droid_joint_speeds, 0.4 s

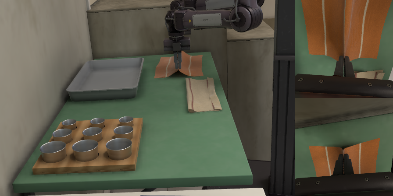R joints -9 0 -2 98 22 -89 59, 398 -235 50, 0 1 -100, -98 -19 0, 2. L joints -10 6 -26 100 -25 -89 -27, 339 60 50, 0 0 -100, -98 -20 0, 2. Torso joints 906. Base. Camera -81 1691 556, 31 -88 -36, -95 -30 -8

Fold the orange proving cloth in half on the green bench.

[-0.05, 0.08, -0.08, 0.21, 0.04, -0.17, 0.05, 1.00, -0.09, -0.06, 0.07, 0.21, -0.04, -0.17, -0.05, 0.95, 0.000, 0.000, 0.000, 0.000]
